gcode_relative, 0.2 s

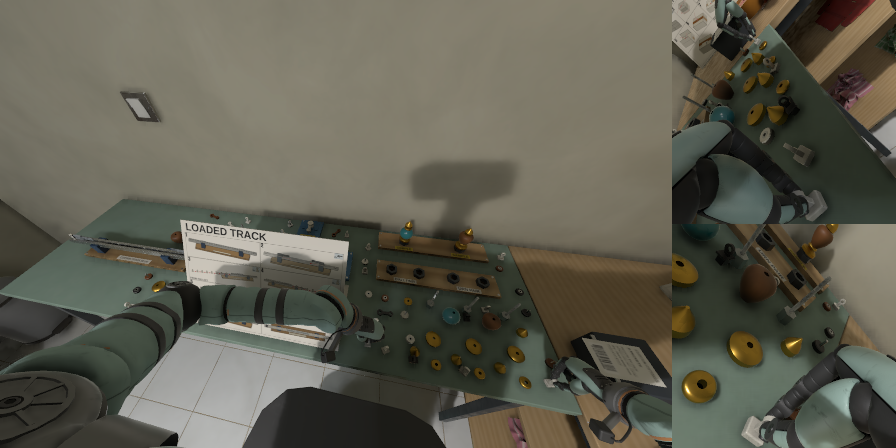R 311 -444 29, 0 0 -100, 100 8 0, 0, tips 12 34 104, 14 44 105, 5 38 53. L 315 -20 29, 5 0 -100, -19 98 -1, 0, tips 13 -34 104, 14 -45 105, 5 -37 56. Base. Head 11 41. Camera 113 15 646, 69 15 -71, 20 -98 -2

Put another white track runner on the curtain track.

T1 G91 G1 X-0.2 Y-0.1 Z15.4
T2 G91 G1 X0.4 Y0.0 Z14.3 A0.0 B0.6 C0.0 S0.2
T2 M100 (middle) 0.1 -0.1 -2.2
